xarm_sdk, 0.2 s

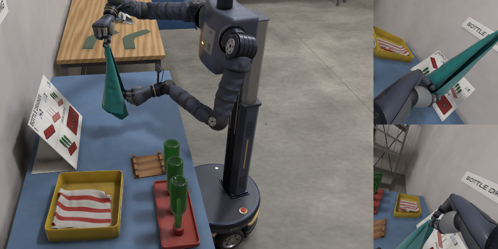R 569 -68 474, 12 41 -91, 68 63 38, 0, tips 13 38 126, 17 51 126, 7 45 63, -10 43 56, -22 41 51. L 517 -70 224, 73 -66 -17, -67 -75 0, 0, tips 13 -42 125, 16 -53 126, 6 -45 63, -10 -42 56, -22 -41 51. Base. Camera 781 1496 1163, -29 -76 -58, -94 34 2
right.set_servo_cartesian([569.0, -67.5, 473.8, 157.4, -11.3, 137.8])
right.set_gripper_position(0)
right.move_thumb(13.4, 37.5, 125.5)
right.move_index(16.6, 51.0, 125.5)
right.move_middle(6.6, 44.8, 62.8)
right.move_ring(-10.0, 42.7, 56.0)
right.move_little(-21.7, 41.4, 50.9)
left.set_servo_cartesian([517.4, -69.5, 224.2, 179.6, -80.2, -41.4])
left.set_gripper_position(0)
left.move_thumb(12.6, -41.7, 125.1)
left.move_index(16.3, -53.4, 126.0)
left.move_middle(6.4, -44.9, 63.0)
left.move_ring(-9.7, -41.7, 56.2)
left.move_little(-21.8, -41.1, 51.4)
base.move(0.0, 0.0, 0.0)

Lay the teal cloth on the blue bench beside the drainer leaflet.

right.set_servo_cartesian([569.0, -67.5, 474.0, 157.5, -11.3, 137.8])
right.move_thumb(18.2, 68.1, 112.4)
right.move_index(22.3, 24.4, 112.4)
right.move_middle(6.6, 44.3, 63.1)
right.move_ring(-10.1, 42.4, 56.0)
right.move_little(-21.3, 41.2, 51.0)
left.set_servo_cartesian([517.5, -69.5, 224.1, 179.6, -80.1, -41.4])
left.move_thumb(18.0, -70.5, 112.5)
left.move_index(22.2, -26.0, 112.2)
left.move_middle(6.4, -45.0, 62.8)
left.move_ring(-10.7, -43.6, 55.3)
left.move_little(-21.4, -41.0, 51.4)
